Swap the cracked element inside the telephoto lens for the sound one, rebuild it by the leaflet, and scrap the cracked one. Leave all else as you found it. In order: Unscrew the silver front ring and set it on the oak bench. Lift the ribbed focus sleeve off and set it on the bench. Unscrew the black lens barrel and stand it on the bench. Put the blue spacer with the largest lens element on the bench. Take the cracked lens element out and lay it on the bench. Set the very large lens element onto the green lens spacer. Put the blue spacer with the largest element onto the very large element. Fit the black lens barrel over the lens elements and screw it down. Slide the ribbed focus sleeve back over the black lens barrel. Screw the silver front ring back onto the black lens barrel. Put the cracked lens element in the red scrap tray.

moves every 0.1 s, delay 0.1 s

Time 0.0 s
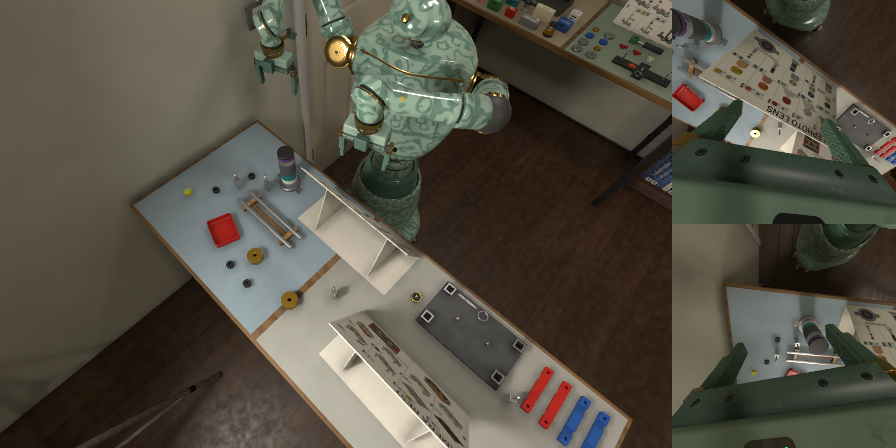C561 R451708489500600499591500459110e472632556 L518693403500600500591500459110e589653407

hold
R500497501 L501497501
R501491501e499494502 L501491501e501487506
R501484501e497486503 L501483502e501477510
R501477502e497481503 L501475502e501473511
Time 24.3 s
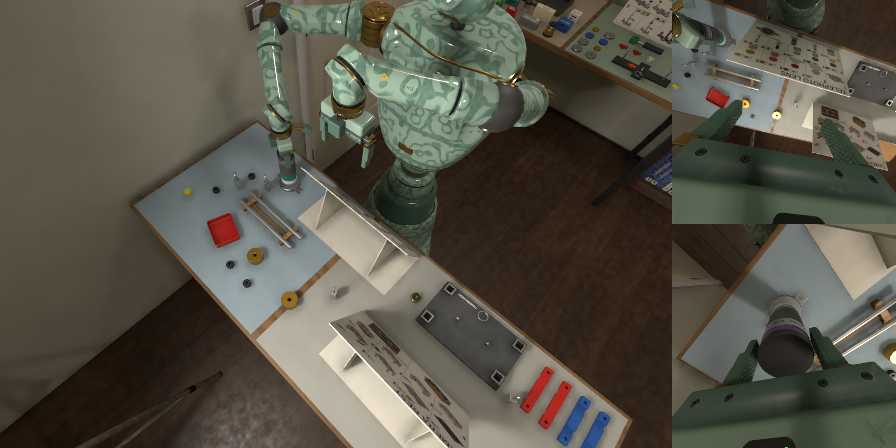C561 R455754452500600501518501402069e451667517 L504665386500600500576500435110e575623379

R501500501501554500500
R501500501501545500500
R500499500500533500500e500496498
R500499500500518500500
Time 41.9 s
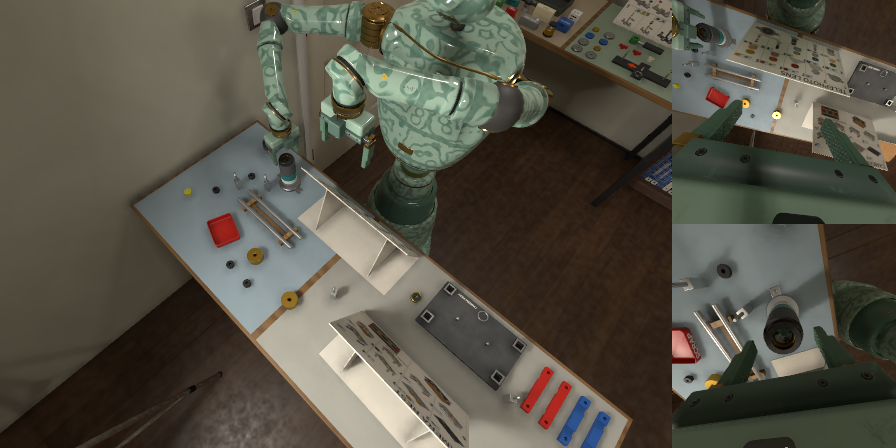C561 R455754452500600500576500565080e452668519 L504665386500600500576500435110e575623379

R500526501
R500521500
R500512500
hold
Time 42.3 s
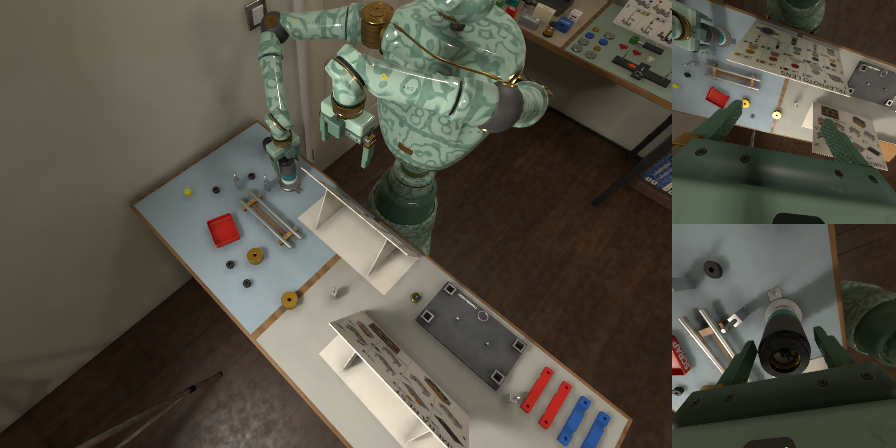C561 R455764452500600501576499565080e452673516 L504665386500600500576500435110e575623379

hold
R501499500500500500493
hold
R500499500500500500493
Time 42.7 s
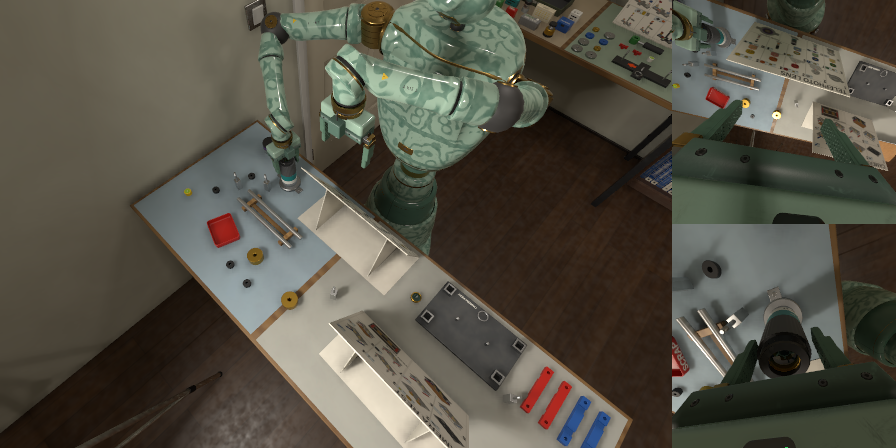C561 R455765452500600501576499565073e452674515 L504665386500600500576500435110e575623379

hold
R500500501500500500493
R501500501
R501500500500500500493
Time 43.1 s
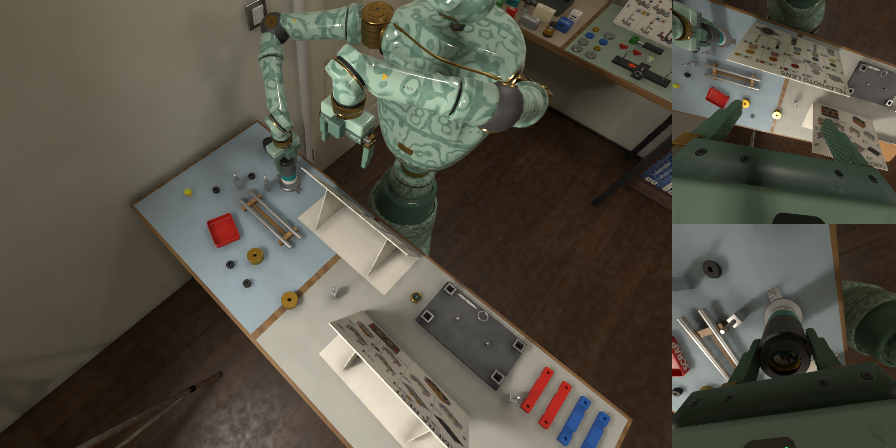C561 R455765452500600500576500565060e452674515 L504665386500600500576500435110e575623379

hold
R500500500500500500493
R500500500500500500504
hold
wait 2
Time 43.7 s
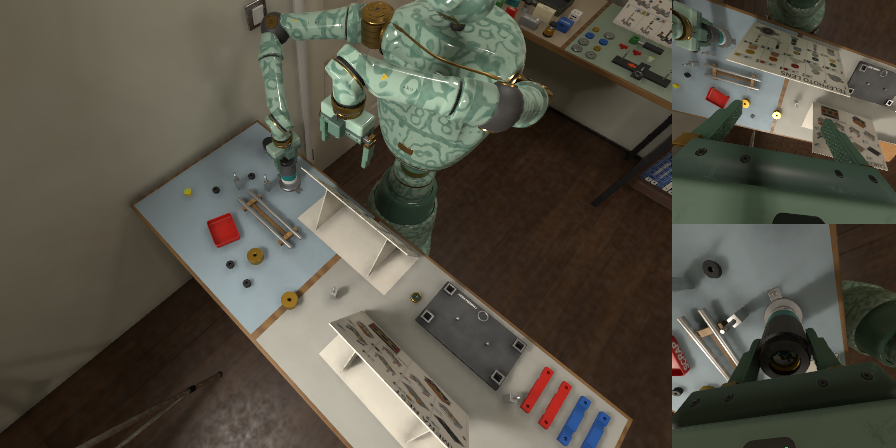C561 R455765452500600500576500565059e452674515 L504665386500600500576500435110e575623379

hold
R501490500
R501479500
R501469500
R501464501
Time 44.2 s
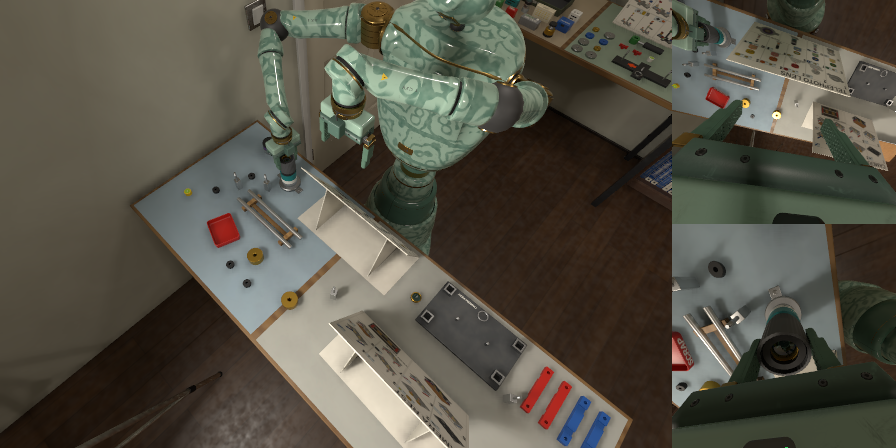C561 R455759452500600500576500565059e452672517 L504665386500600500576500435110e575623379

R500461500e500480508
R499462500
R494467504
R487475509
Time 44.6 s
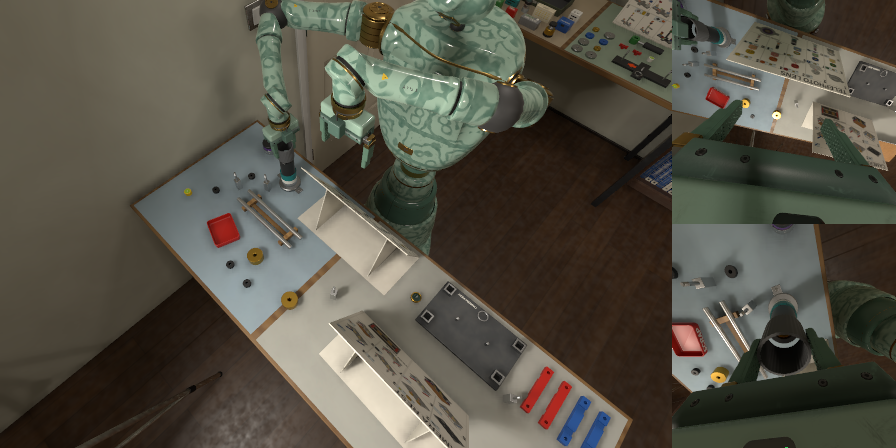C561 R455743452500600500576500565059e452665521 L504665386500600500576500435110e575623379

R476493516
R466511522
R460521526
R459524527499500501500
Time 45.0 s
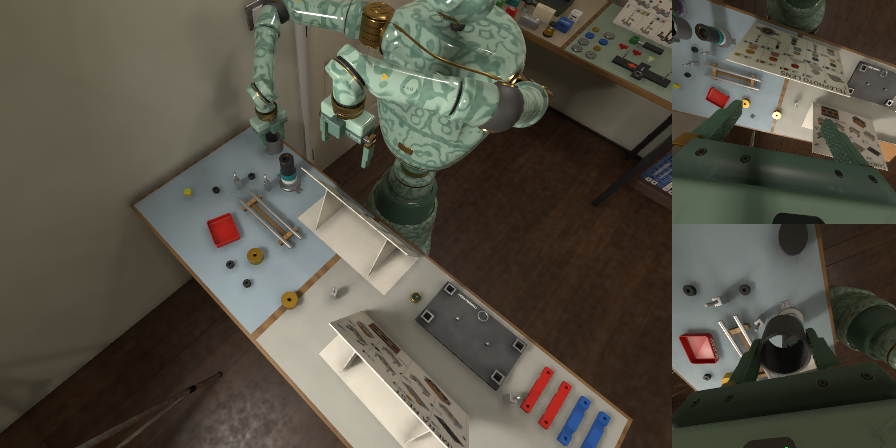C561 R443742460501600501576499565059e453664528 L504665386500600500576500435110e575623379

R460524527
R460524527
R459525527
R459525527
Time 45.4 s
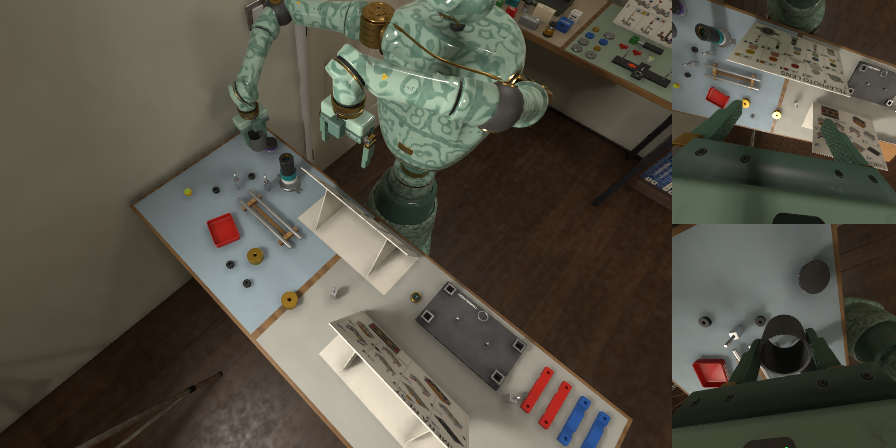C561 R426753471501600500576499565059e455668532 L504665386500600500576500435110e575623379

R462527525
R467530522e497511486
R477535515500500502500
R486538508
